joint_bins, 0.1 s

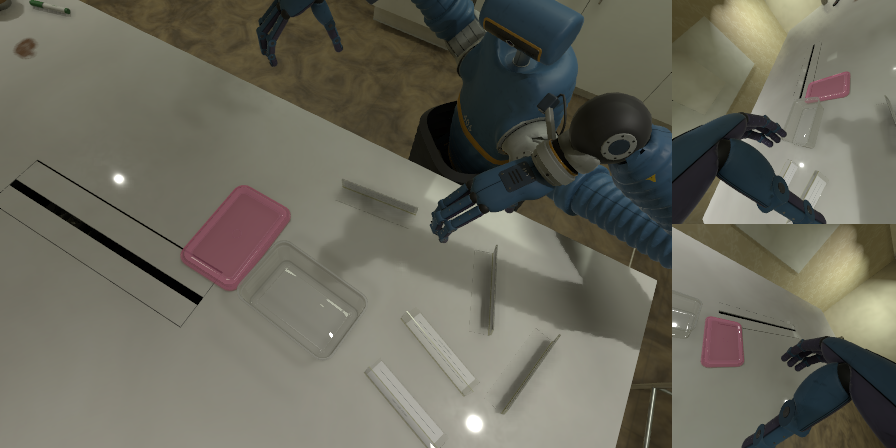R joints 142 18 -84 86 -84 98 -112, 626 74 1392, 0 1 -100, 100 1 0, 116, tips 15 -24 140, 23 107 142, 6 107 142, -11 108 137. L joints 30 118 25 112 117 -87 32, 428 473 1358, 1 0 -100, -100 -2 -1, 115, tips 15 24 140, 23 -107 142, 6 -107 142, -10 -108 137. Torso joints 237. Camera 751 733 1974, -14 -43 -89, -97 25 3

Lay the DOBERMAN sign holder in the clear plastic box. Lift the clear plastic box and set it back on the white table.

124 131 131 136 128 121 131 215 128 131 128 128 126 128 128 126 128 128 126 128 126 128 126 132 122 135 138 215 128 125 128 128 130 128 128 130 128 128 130 128 128
